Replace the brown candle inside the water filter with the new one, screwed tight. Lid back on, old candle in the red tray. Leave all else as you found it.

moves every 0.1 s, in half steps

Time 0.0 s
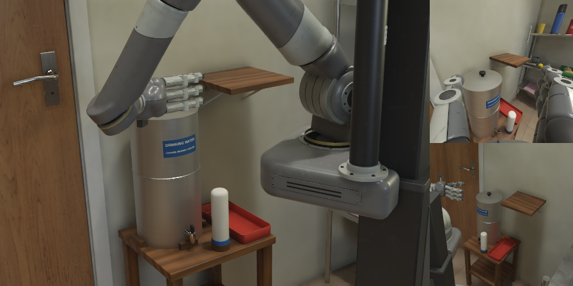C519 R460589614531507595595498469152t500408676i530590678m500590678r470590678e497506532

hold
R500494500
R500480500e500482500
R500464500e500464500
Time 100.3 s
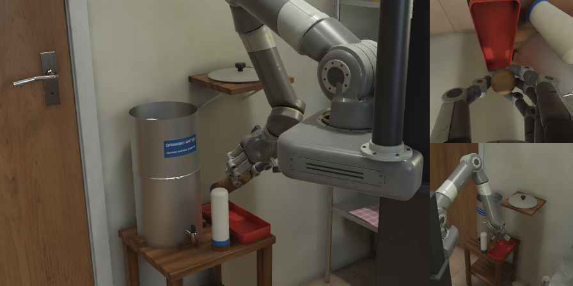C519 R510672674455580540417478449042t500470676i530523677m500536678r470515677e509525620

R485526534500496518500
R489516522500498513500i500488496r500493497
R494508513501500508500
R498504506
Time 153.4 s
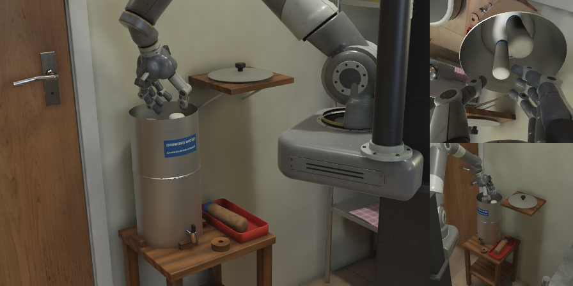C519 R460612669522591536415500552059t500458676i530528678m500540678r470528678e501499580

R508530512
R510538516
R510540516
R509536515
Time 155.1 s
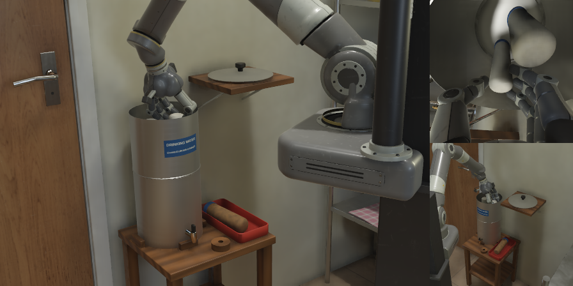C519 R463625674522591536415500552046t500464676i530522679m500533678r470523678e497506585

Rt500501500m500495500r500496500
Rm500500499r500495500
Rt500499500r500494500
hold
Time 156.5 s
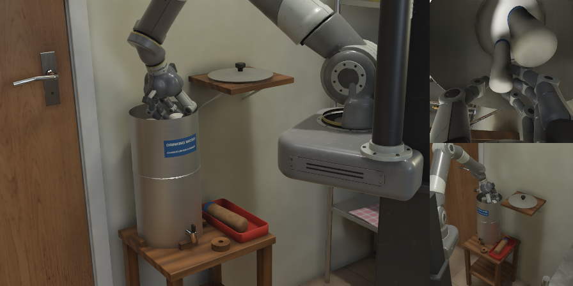C519 R463625674522591536415500552044t500466676i530523678m500533678r470511678e497506585

R500498500500504500500t500517495i500491497m500491498r500491496
R497498500500510500500
R497498500500514500500t500519494i500490497m500490498r500490496
R497498500502518501500t500522493i500488496m500489498r500489495
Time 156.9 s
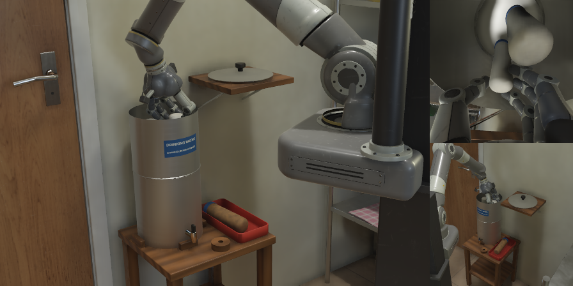C519 R463625674524591534418500558043t500466676i530522678m500532678r470510678e496507586

R497498500503520500500t500524492i500487496m500488498r500488495
R497498500501522498500m500488497
R497498500500524500500
R497498500500524500500
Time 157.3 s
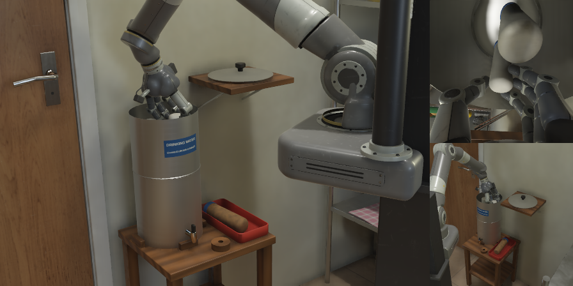C519 R463625674530591530430500571042t500466676i530522678m500532678r470510678e493510587

R497498500500522500500
R497498500501522498500
R497498503501520498500
R499498504501516498500
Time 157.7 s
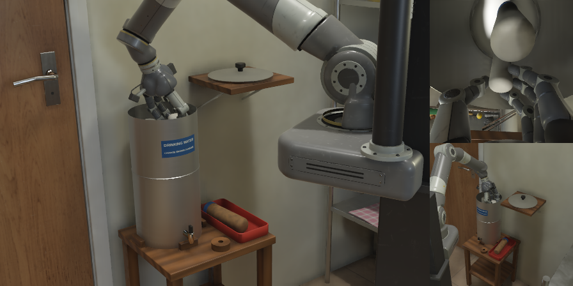C519 R463625674533591525439500579042t500466676i530522678m500531677r470507677e492513588

R499498504501514498500r500492496
hold
Rt500525491r500494497
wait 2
Rt500486500i500508500m500510500r500506500
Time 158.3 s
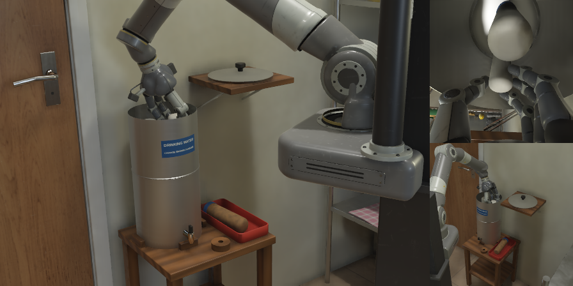C519 R463625674534591524441500580042t500465676i530522678m500531677r470507677e491514589

Rt500483499i500507499r500506499
Rt500482499r500506499
Ri500507500m500509500r500507499
Rt500501500i500502500m500503500r500509501
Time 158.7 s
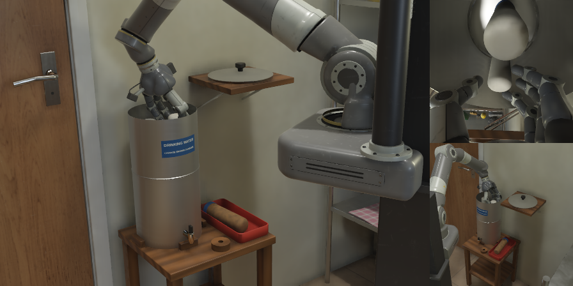C519 R463625674535591524443500582070t500449675i530529677m500542677r470514675e491515589

Rt500507501i500500501m500500501r500511502
Rr500512503
Rr500510502
Rt500503500
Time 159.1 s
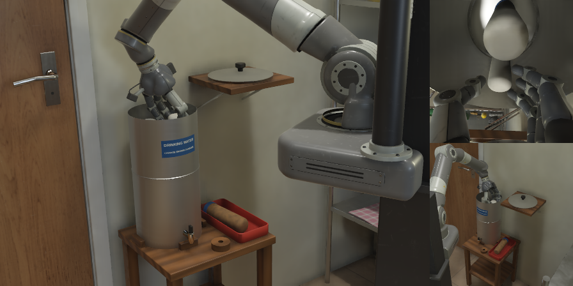C519 R463625674535590524443500582062t500456676i530529678m500541678r470526678e490515589

hold
hold
R502486501
R502470501
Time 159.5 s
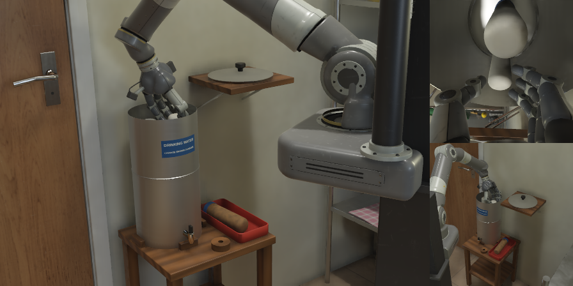C519 R463623675535590524443500582061t500457676i530529678m500541678r470528678e491515588

R501452498500502503500
R503440497500506503500
R506436492498514506500
R509440486497522510500
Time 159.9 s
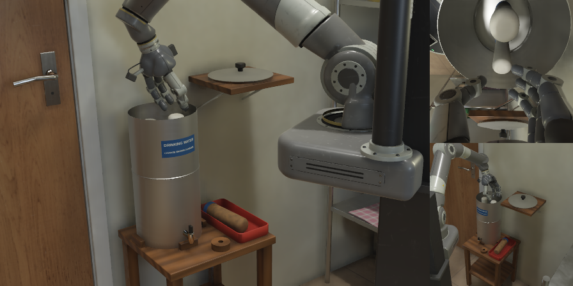C519 R463610673533592521450498586061t500457676i530529678m500541678r470528678e495508587

R514446483494530513500
R518450478493536518500
R519452477492540519500
R519452477492538519500
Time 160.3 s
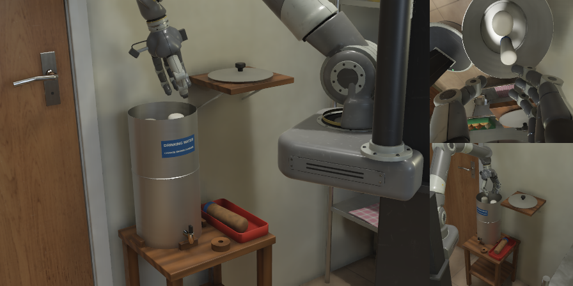C519 R467599668524597509475497597061t500457676i530529678m500541678r470528678e502500586

R516460480493534518500
R511466483494528513500
R509474486495522509500
R508480491496516507500
